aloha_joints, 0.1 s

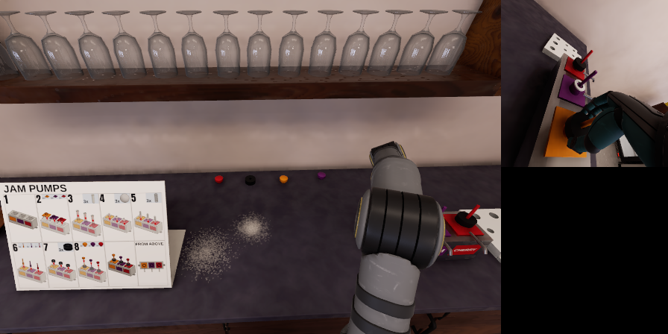R joints 11 27 -20 87 -29 71 102, 421 -288 143, 1 1 -100, -49 -87 -2, 38, tips 12 13 105, 18 64 105, 3 64 105. Torso joints 578. Base. Camera 25 156 662, 78 -3 -63, -4 -100 0
[0.185, 0.473, -0.344, 1.512, -0.506, 1.234, 1.772, 0.47, 0.012, 0.013, 0.105, 0.018, 0.064, 0.105, 0.003, 0.064, 0.105, 0.578, 0.000, 0.000, 0.000]

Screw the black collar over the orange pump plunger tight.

[0.236, 0.736, -0.394, 1.123, -0.303, 1.644, 2.080, 0.30, 0.013, 0.016, 0.105, 0.018, 0.063, 0.105, 0.003, 0.063, 0.105, 0.578, 0.000, 0.000, 0.000]
